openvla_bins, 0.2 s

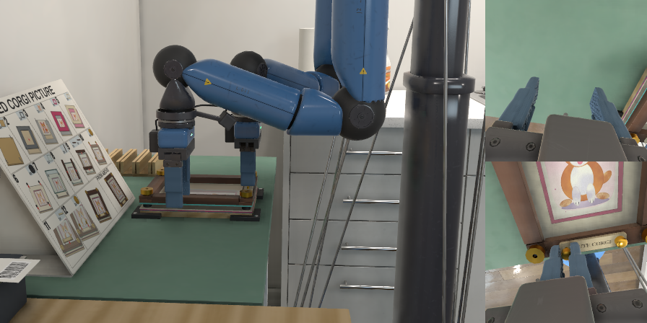R 11 35 1359, 0 97 23, 8 -23 97, 13. L -114 58 1165, 0 97 23, 7 -23 97, 70. Base. Camera 418, 0 -97 -23

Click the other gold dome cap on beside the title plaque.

128 134 130 128 128 128 18 128 128 128 128 128 128 190 128 128 128
